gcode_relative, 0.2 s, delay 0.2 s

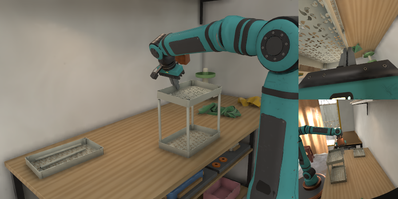R 519 -366 261, 0 -54 -84, 98 -16 10, 2. Base. Camera -16 685 518, 53 -81 -26, -84 -54 -4

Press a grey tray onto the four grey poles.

G91 G1 X0.9 Y0.1 Z-0.4 A0.0 B0.0 C0.0 S0.0
